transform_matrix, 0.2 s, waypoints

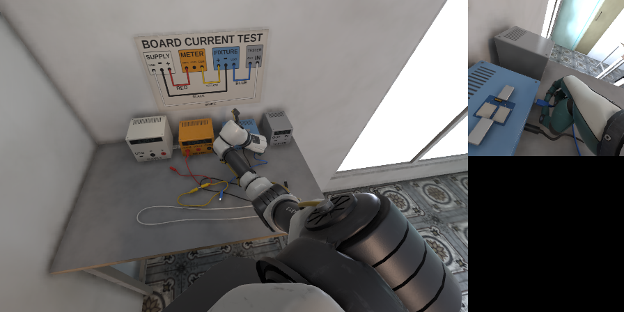R 465 -525 29, 27 -19 -94, -57 -82 0, 2, tips 17 34 106, 19 57 109, 7 45 63, -10 43 56, -22 42 51. Base. Head -40 49. Camera 52 -55 685, 50 -42 -75, -64 -77 0
matrix: 0.772 -0.574 0.273 0.465 -0.540 -0.819 -0.194 -0.525 0.335 0.003 -0.942 0.029; gripper: 0.002; thumb: 0.017 0.034 0.106; index: 0.019 0.057 0.109; middle: 0.007 0.045 0.063; ring: -0.010 0.043 0.056; little: -0.022 0.042 0.051
base: 0.000 0.000 0.000
head: -0.699 0.848

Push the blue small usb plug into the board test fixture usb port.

matrix: 0.738 -0.623 0.260 0.462 -0.586 -0.783 -0.210 -0.523 0.334 0.002 -0.943 0.027; gripper: 0.000; thumb: 0.021 0.048 0.099; index: 0.021 0.042 0.099; middle: 0.007 0.045 0.064; ring: -0.010 0.044 0.056; little: -0.021 0.041 0.052
